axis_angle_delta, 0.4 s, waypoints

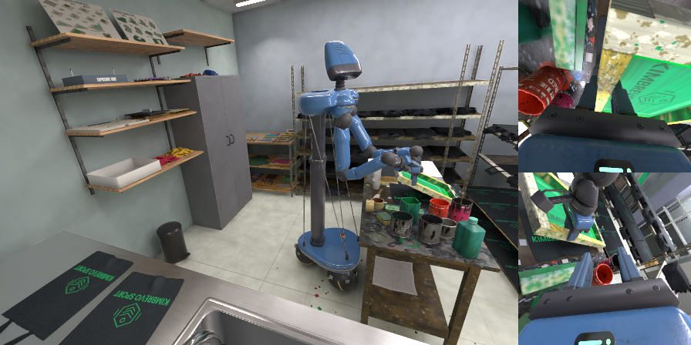R 499 -208 338, 67 61 -43, 66 -23 71, 46. L 542 -47 172, 7 0 -100, 0 100 0, 28. Base. Camera 243 -1805 909, -42 83 -36, 91 41 -9

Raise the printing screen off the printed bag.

right position: 0.0 -0.1 0.0
left position: 5.8 -0.1 7.5; rotation: -0.11 -0.99 0.04 3.9; gripper: 0.0
base: 0.0 0.0 0.0
